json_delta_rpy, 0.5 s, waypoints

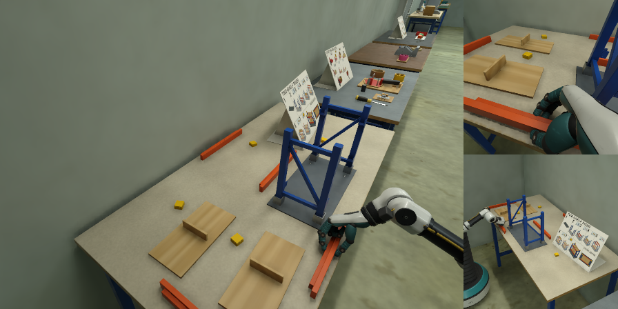R 447 -177 23, 1 53 -85, 100 -1 0, 21, tips 15 30 124, 24 65 125, 6 65 125, -10 40 60, -21 40 54. Base. Camera 404 388 679, 49 -67 -56, -81 -59 0

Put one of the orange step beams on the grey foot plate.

{"arm": {"position": {"x": 0.1, "y": -0.8, "z": 49.8}, "rotation": {"roll": -0.1, "pitch": 0.0, "yaw": 0.0}, "grip": 0.06, "thumb": {"thumb_x": 2.4, "thumb_y": 21.0, "thumb_z": -7.6}, "index": {"index_x": -1.6, "index_y": -11.3, "index_z": -3.7}, "middle": {"middle_x": -0.4, "middle_y": -10.6, "middle_z": -4.0}, "ring": {"ring_x": -1.0, "ring_y": 1.8, "ring_z": -3.3}, "little": {"little_x": -0.2, "little_y": 2.0, "little_z": -3.8}}, "base": {"forward": 0.0, "left": -0.1, "turn_left": 0.0}}
